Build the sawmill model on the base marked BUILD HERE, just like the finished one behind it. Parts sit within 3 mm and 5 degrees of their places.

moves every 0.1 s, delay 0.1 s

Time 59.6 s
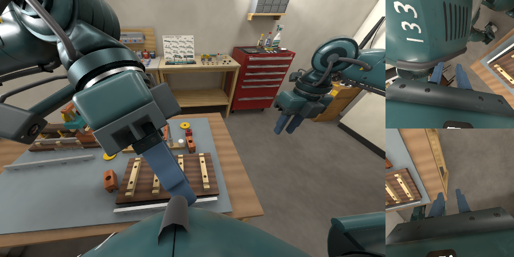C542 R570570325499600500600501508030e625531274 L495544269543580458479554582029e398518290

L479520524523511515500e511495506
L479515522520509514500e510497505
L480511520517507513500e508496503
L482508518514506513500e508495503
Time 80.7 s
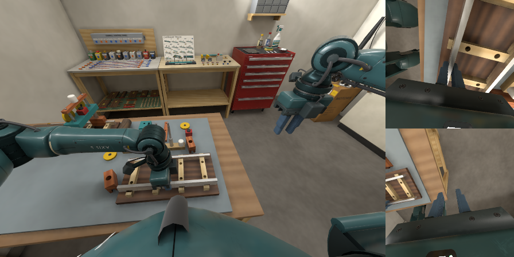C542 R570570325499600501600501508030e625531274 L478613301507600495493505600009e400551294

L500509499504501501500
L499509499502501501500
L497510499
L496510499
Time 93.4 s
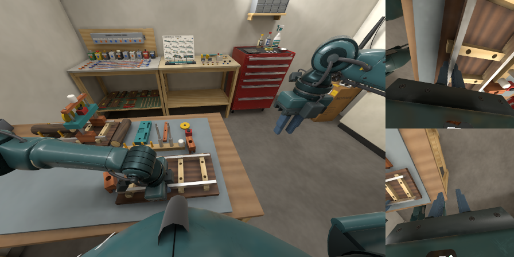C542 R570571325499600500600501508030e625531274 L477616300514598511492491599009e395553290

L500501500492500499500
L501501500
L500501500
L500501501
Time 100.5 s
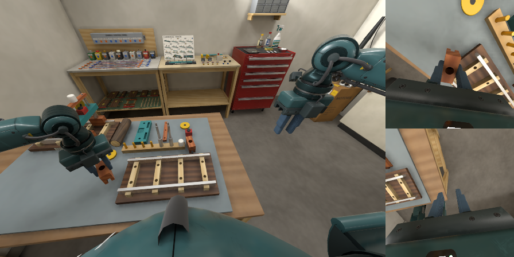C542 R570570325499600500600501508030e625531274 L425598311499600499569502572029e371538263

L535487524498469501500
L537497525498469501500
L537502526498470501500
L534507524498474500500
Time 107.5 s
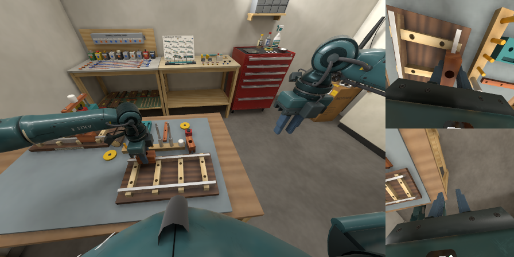C542 R570571325499600501600501508030e624531274 L452612328500600501491499600030e389545288

hold
hold
hold
L498501500
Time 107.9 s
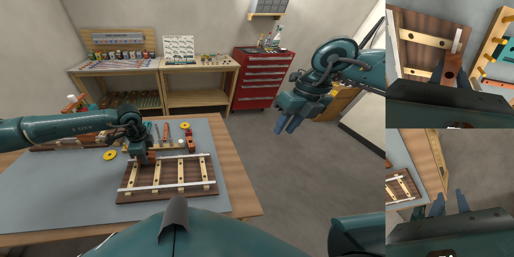C542 R570571325499600500600501508030e624531274 L452612328500600501491499600029e390545288

L498497500
L500496500500500497500
L502496500501500495500
L502498499501500495500
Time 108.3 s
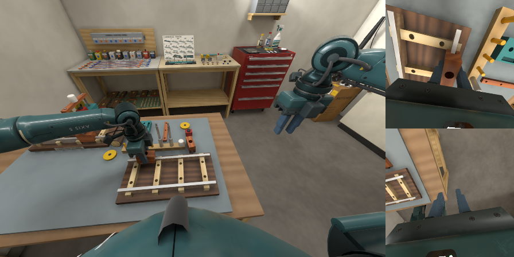C542 R570570325499600500600501508030e625531274 L452611328505600501491499600029e388545286

L502499500500500496500
L501501500
L500503500
L500504500
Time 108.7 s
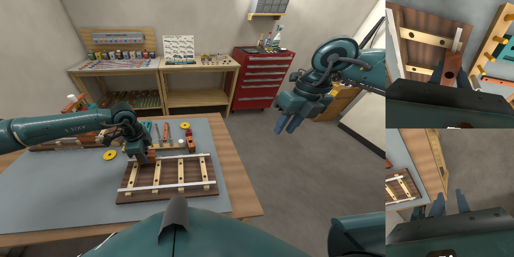C542 R570570325499600500600501508030e625531274 L452611328507600501491500600029e387546285

L500505500
L500506500e501499501
L499507500500500499500
hold
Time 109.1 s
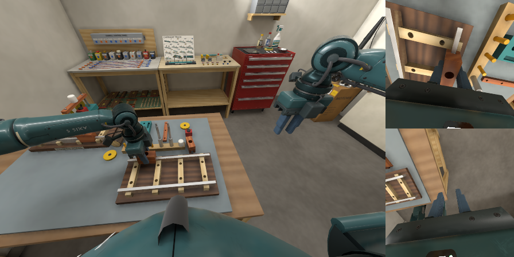C542 R570571325499600501600501508030e624531274 L453612328507600501491499600030e387545285

hold
hold
L498501500
L498497500
L499496500500500498500
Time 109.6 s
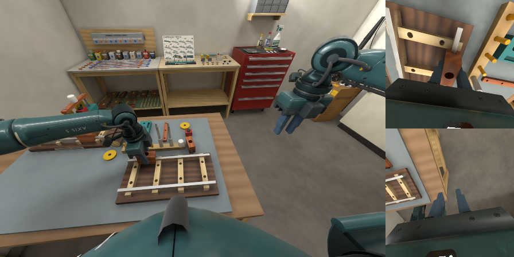C542 R570571325499600500600501508030e625531274 L452612328508600501491499600029e387545285

L501496500500500496500
L502498500500500496500
L502499500500500497500
L501501500
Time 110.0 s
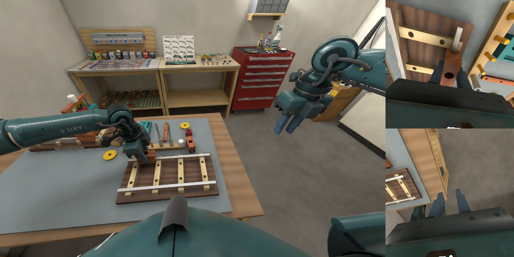C542 R570570325499600500600501508030e625531274 L453611328513599501491500600029e386546283

L500503500
L499504500
L499505500
L499506500
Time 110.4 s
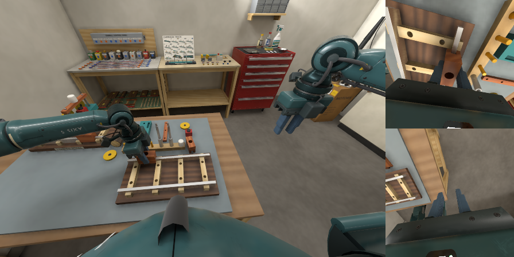C542 R570571325499600501600501508030e625531274 L453612328513599502491500600029e385546283

L499507500
hold
hold
hold
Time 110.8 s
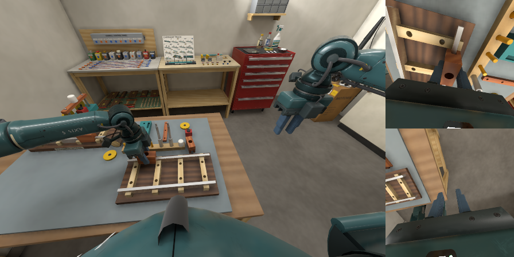C542 R570571325499600501600501508030e624531274 L453612328513599502491499600029e386546284

L498501500
L498497500500500499500
L500495500500500497500
L502495500501500495500
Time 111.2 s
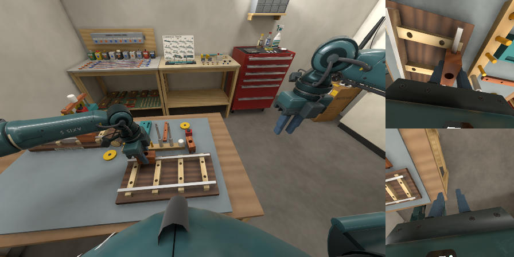C542 R570571325499600500600501508030e625531274 L453611328516599502491500600029e385546283

L502499500501500496500
L500503500
L500505500
L500505500
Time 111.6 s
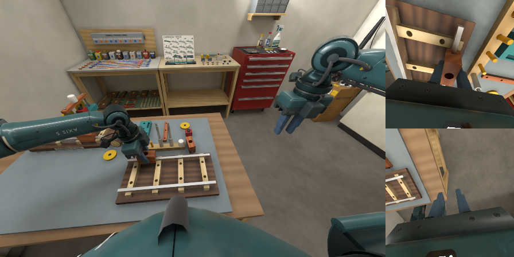C542 R570570325499600500600501508030e625531274 L453612328518598502491499600029e384547281

L500505500
L499506500
L499506500
L499506500
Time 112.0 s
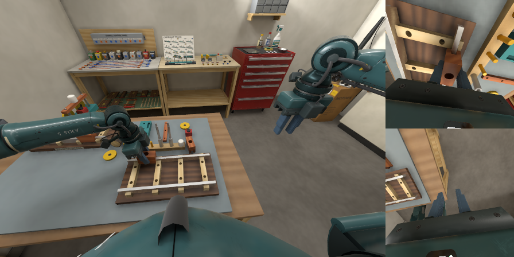C542 R570571325499600501600501508030e624531274 L453612328518598502491499600029e384547282

hold
hold
L499501500
L499498500
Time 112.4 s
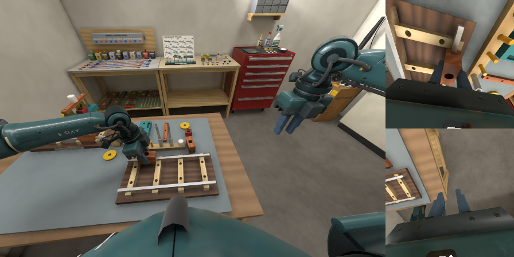C542 R570571325499600500600501508030e625531274 L453612328518598502491499600029e384547282

L499496500500500497500
L501496500500500495500
L501497500500500496500
L501499500500500498500
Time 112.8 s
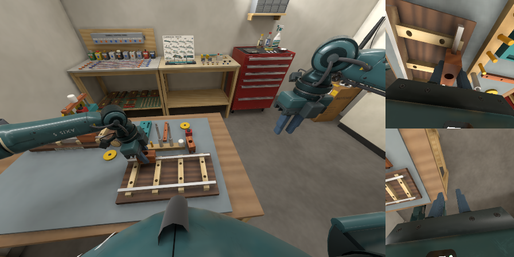C542 R570570325499600500600501508030e625531274 L453611328523597502491500600029e383547280

hold
L500502500500500499500
L500504500
L500506500
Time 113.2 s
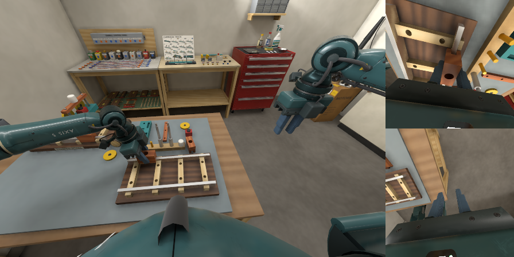C542 R570570325499600500600501508030e625531274 L453612328524597502491500600029e382548279

L500505500
L499504500
hold
hold
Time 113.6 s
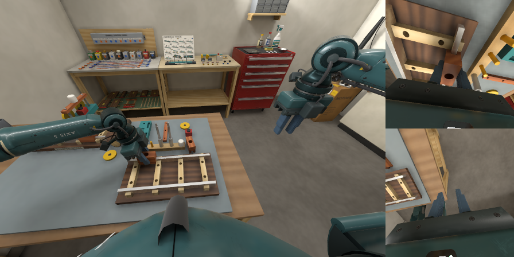C542 R570571325499600500600501508030e625531274 L453613328525597503491500600029e382549279

hold
L500501500500500501510
hold
L500501500
hold
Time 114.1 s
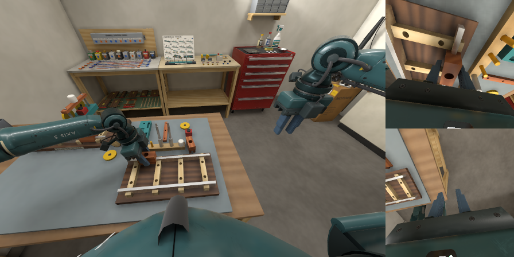C542 R570571325499600500600501508030e625531274 L453613328524597503491500600039e382549279

L499495500
L498487499
L497480499
L496477500
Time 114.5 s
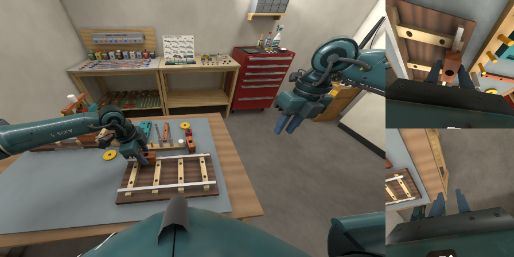C542 R570571325499600500600501508030e625531274 L452608328524597503491499600039e382547279

L502475502500506501500
L513475506500515502500
L525481511500523504506e524488527
L534492514501528505500e535491534
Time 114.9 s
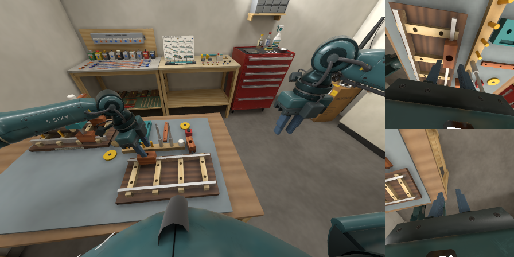C542 R570570325499600500600501508030e625531274 L457598330521598498511499599043e387542285

L538499515502531506500
L537502515502531505500
L535502515503530505500
L535502515504530505500
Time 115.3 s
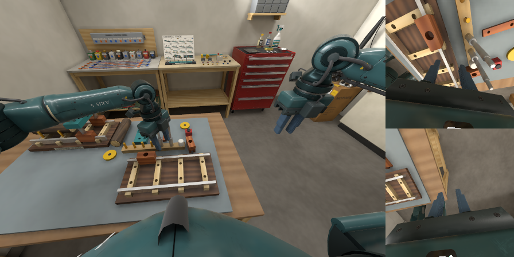C542 R570570325499600500600501508030e625531274 L474598337510599494555499583045e405541298

L536502516504531504500
L536502517504530503500
L535504516504528503500
L533507514504525502500
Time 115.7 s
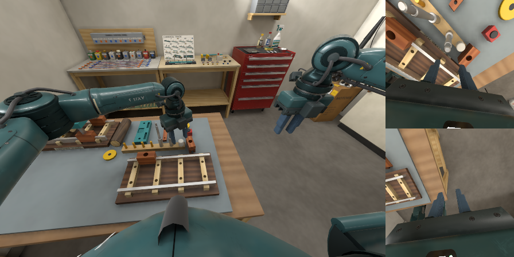C542 R570570325499600500600501508030e625531274 L491600345502600497588500547045e425540305

L526513511504521501500
L516519508504516501500
L508519504502510500500
L503515501
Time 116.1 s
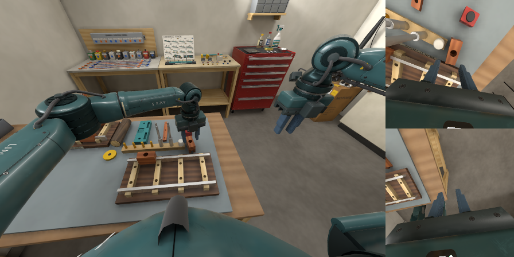C542 R570570325499600500600501508030e625531274 L498607347500600500596500527045e434544307

L500509501
hold
hold
hold
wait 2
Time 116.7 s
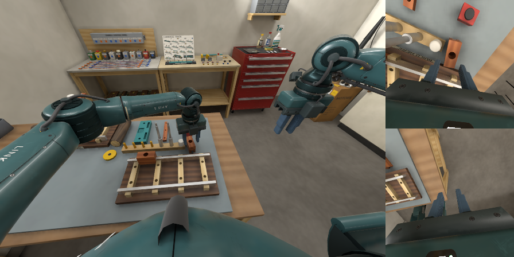C542 R570570325499600500600501508030e625531274 L498609348501600501596499528045e435545307

L501507499
L501515498
L501518499
L501516500
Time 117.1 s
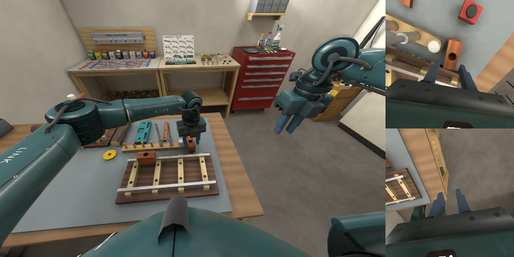C542 R570570325499600500600501508030e625531274 L498614347501600501596499528045e435548306

L500513500
L500509500
hold
hold
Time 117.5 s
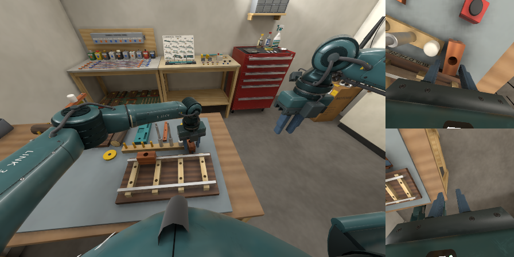C542 R570570325499600500600501508030e625531274 L498618347501600501596499528045e436550306

L500500500500500500474
hold
hold
hold
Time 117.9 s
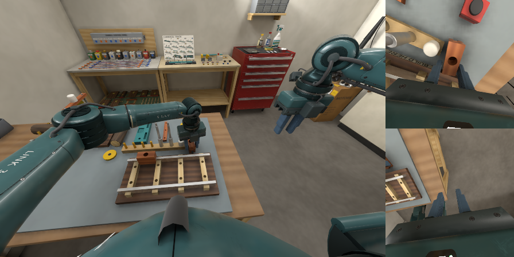C542 R570570325499600500600501508030e625531274 L498618347500600501596499528029e436550306

hold
hold
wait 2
L500489500
L500476499500499500500
